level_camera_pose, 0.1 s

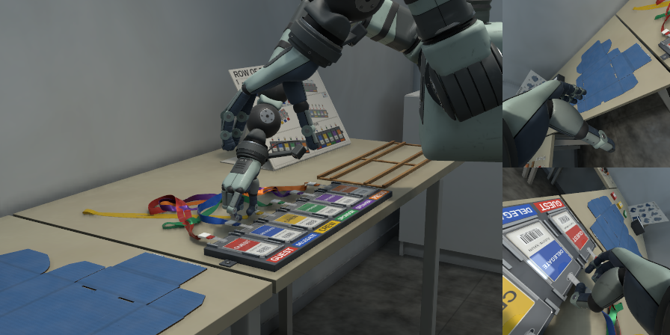R -22 397 1186, 0 100 1, -55 1 -83, 12, tips 14 22 90, 14 57 91, 5 37 61, -8 34 55. L 22 157 765, 0 100 0, 98 0 -21, 81, tips 13 10 103, 18 -89 104, 3 -90 105, -11 -90 102. Base. Camera 427, 0 24 97, 100 2 0
R495599546500600501445501417012t500500500i500500500m500500500r500500500 L506539441500600500598500479081t500500500i500500500m500500500r500500500 B500500500

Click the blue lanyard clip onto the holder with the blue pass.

R489598550500600501445501417015t500498501i499502500m500499501 L505539441500600500598500479081
